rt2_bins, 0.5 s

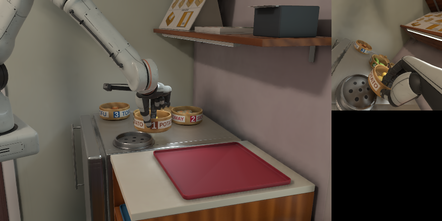R 540 -222 96, 24 24 -94, 68 65 34, 3, tips 21 52 176, 34 75 178, 10 76 177, -14 60 80, -31 60 72. Base. Camera -117 -1175 440, 59 77 -26, 79 -61 0

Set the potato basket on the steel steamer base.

0 73 138 130 117 135 100 255 128 128 128 128 128 128 128 128 128 128 128 128 128 128 128 128 128 128
